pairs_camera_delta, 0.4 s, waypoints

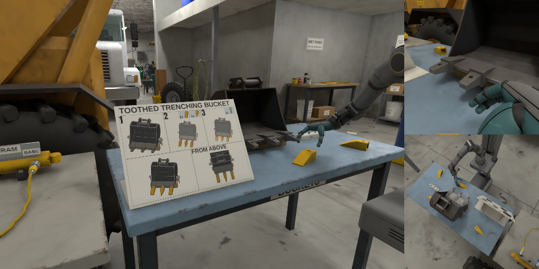R 435 30 966, -51 83 -23, -68 -23 70, 70, tips 12 -2 104, 18 80 106, 3 81 105. Base. Camera 378, 0 -96 -27

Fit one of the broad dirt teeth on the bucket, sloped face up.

position x=+0 y=+1 z=-2 rotation rx=+20.9 ry=+5.1 rz=-16.3 grip=+1 thumb thumb_x=+0 thumb_y=+0 thumb_z=+0 index index_x=+0 index_y=+0 index_z=+0 middle middle_x=+0 middle_y=+0 middle_z=+0 | base forward=+0 left=+0 turn_left=+0.0
